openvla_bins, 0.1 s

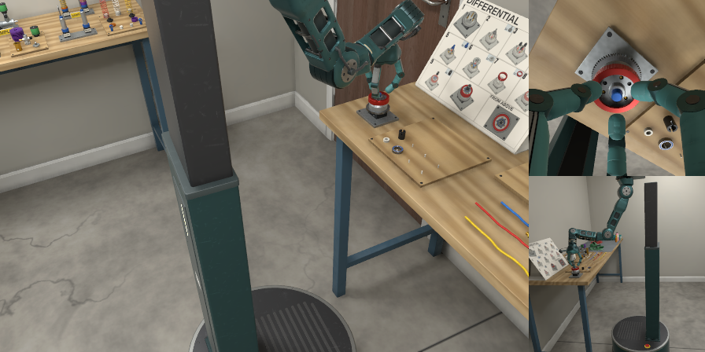R 325 -245 1466, 7 78 63, 56 49 -67, 34, tips 0 -26 152, 21 12 151, -22 13 151. Base. Camera 830, -6 -78 -63

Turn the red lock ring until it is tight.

128 128 128 127 115 117 66 128 128 128 128 128 128 128 128 128 128 128 128
